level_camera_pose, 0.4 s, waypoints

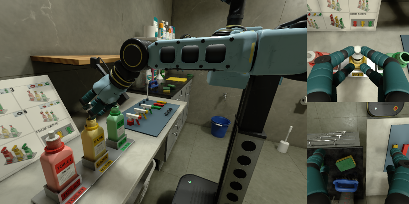R 238 121 1151, 0 100 0, -43 0 -90, 112, tips 19 -66 131, 19 66 131, -19 66 131, -19 -66 131. L -170 167 384, -64 72 27, 40 1 92, 8, tips 19 11 131, 19 -13 131, -19 -14 131, -19 12 131. Base. Camera 376, 1 34 94, 100 -4 0
R559530538500600500457500410112t500500500i500500500m500500500r500500500 L457542346436572527540501592008t500500500i500500500m500500500r500500500 B500500500

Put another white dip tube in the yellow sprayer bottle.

L458550346436572527540501592000t500495499i500508497
